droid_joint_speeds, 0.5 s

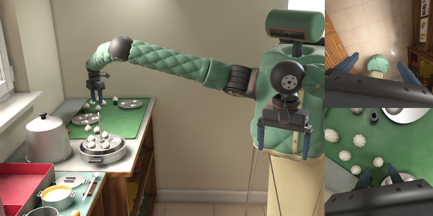R joints 125 54 92 76 -119 -67 -118, 88 -1114 70, 0 0 -100, 9 100 0, 48. L joints 112 43 -91 110 110 -97 68, 686 132 323, 0 0 -100, 0 -100 0, 110. Torso joints 529. Base. Camera 1647 388 830, -77 -52 -36, -54 84 -5

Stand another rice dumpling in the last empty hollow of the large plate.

[-0.01, 0.04, 0.08, -0.01, -0.02, 0.08, 0.01, 0.56, 0.00, 0.00, 0.00, 0.00, 0.00, 0.00, 0.00, 0.00, 0.000, 0.000, 0.000, 0.000]
